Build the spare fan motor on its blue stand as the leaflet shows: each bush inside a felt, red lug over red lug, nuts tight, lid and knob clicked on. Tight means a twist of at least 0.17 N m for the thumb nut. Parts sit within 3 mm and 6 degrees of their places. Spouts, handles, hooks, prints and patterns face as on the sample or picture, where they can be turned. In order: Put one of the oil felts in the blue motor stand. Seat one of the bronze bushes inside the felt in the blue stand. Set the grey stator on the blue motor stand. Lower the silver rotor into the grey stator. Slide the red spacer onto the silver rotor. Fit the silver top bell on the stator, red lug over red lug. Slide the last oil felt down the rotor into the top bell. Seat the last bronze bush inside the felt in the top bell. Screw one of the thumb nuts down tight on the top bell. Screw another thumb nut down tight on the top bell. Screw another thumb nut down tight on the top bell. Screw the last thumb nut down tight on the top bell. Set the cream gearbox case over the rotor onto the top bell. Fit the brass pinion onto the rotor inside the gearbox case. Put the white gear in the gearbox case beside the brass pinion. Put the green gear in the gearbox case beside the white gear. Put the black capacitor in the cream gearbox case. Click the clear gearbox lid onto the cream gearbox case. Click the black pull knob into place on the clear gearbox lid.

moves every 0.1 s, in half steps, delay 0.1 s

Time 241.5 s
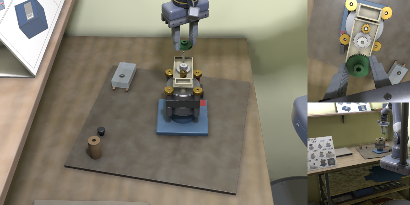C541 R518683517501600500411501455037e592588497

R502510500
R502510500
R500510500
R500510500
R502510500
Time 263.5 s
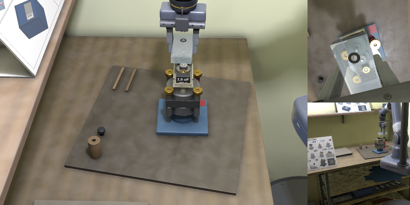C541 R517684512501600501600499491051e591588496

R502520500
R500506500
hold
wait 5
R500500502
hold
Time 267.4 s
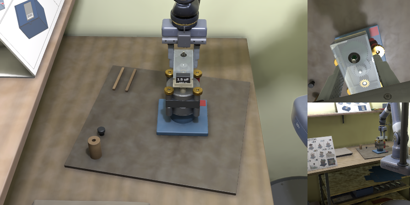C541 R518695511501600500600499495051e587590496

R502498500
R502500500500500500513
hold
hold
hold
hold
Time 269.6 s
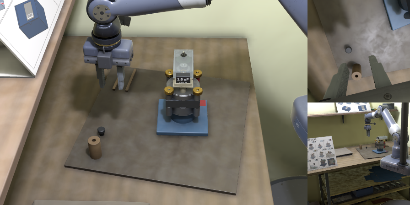C541 R470695489501600501599499484037e552616489

R460602499
R476602502
R492592501
R500564500
R502542500
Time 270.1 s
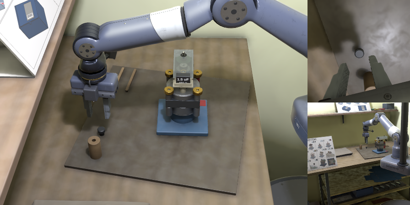C541 R461720488501600501599499483037e541633488

R502518502
hold
R502498500
R502498500
R502500500
R502506500
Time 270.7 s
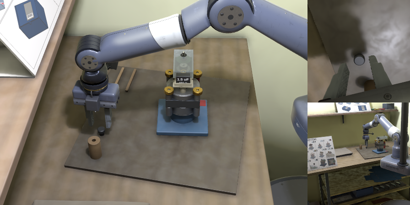C541 R462726488501600501599499483037e540635488

R504514500
R504522500
R502526500498502500500
R502524500
R502514500500500500500
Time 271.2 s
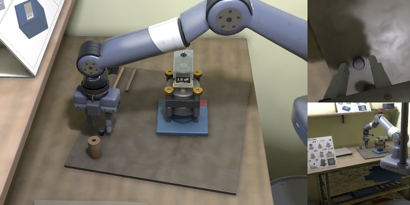C541 R462731488501600500599499483037e539637488

R502506500
hold
hold
R502498500500500500463
hold
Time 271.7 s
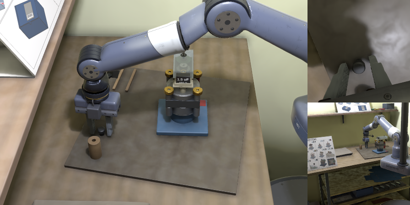C541 R462733488501600500599499483037e539638488

hold
hold
hold
hold
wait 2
R504482502
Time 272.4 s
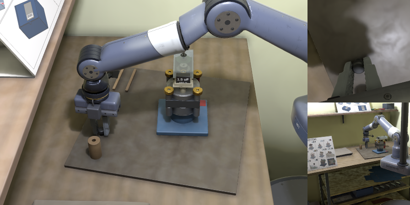C541 R462733487501600500599499483019e539638488

R510462505
R529440516
R552426528
R571418538
R582418541
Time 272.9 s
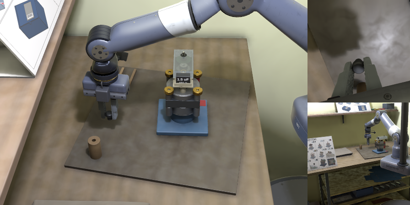C541 R472717493500600500599500483019e548621491

R586418543
R586418543
R588418545
R588416545
R588418547
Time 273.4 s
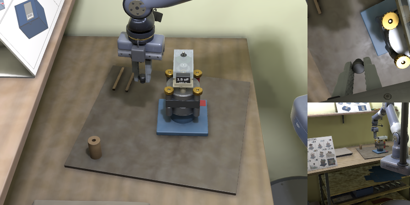C541 R493697504500600500599500483019e566602495

R588426545
R584446543500502498500
R575470538
R557486529
R536494519
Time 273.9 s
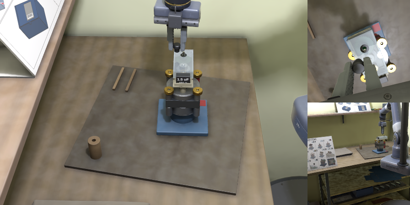C541 R515682515501600500598499482019e588589497

R517500511
R506500503
hold
hold
R500500500
R500504500
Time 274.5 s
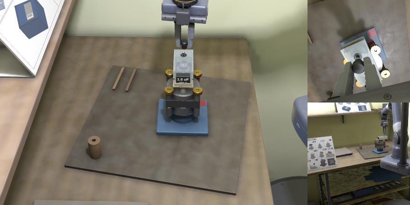C541 R518682517501600500598499482019e592588497

R498508500502500500500
R498512500
R500512500
R502510500
R502510500
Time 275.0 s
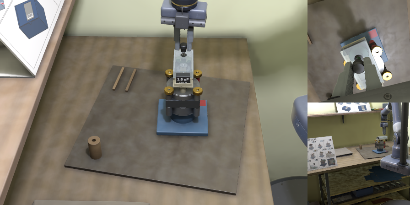C541 R518685517501600501598499482019e591588497

R500512500
R500512500
R502510500
R502510498
R500512498
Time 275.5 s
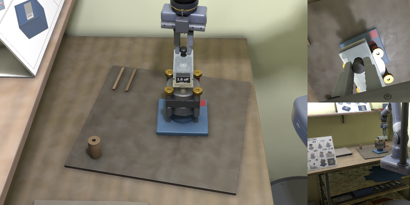C541 R518687517501600501598499482019e589589497

R500516496
R500520494
R502524494
R501526492
hold
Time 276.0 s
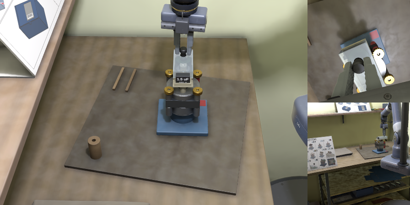C541 R518688517501600502598500482019e589589497

hold
R502524494
R502518496
R502512496
R502506498
R500500500
R500498500
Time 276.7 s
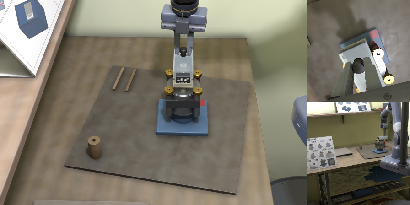C541 R518688517501600501598499482019e589589497

R500496500
hold
hold
hold
R502500502500500500510
hold
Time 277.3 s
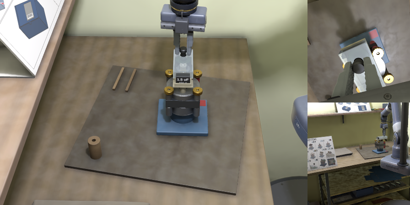C541 R518688516501600501598499482019e589589497

hold
hold
R500498500
R500486500
R502472500500500500540
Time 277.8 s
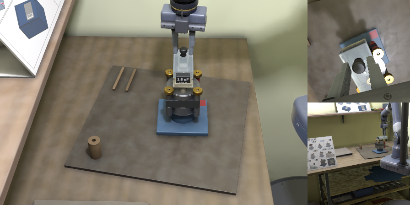C541 R518687517501600501598499482029e589589497

R508452497500500500540
R518438495500500500540
R539436489500500500540
R557442485500500500532
R561454485
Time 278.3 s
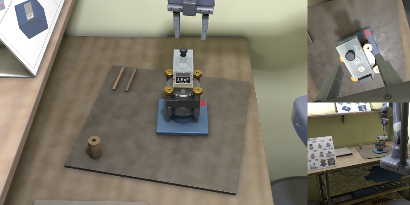C541 R523673515501600501598499482061e598585495

R555464485
R539476489
R524484494
R512492497
hold
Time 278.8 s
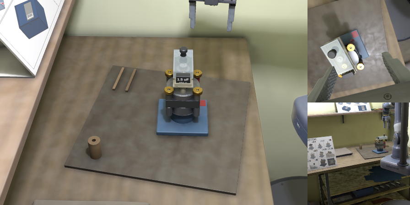C541 R534665512501600501598499482080e612582491

hold
hold
hold
hold
hold
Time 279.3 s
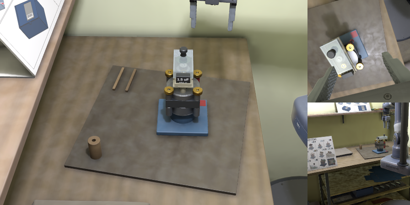C541 R534665512501600501598499482080e613582491

hold
hold
hold
hold
hold
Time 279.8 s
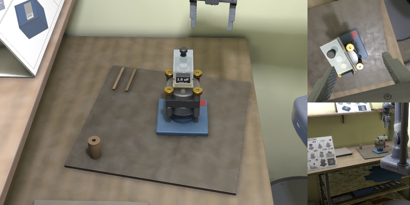C541 R534665512501600501598499482080e612582491

done
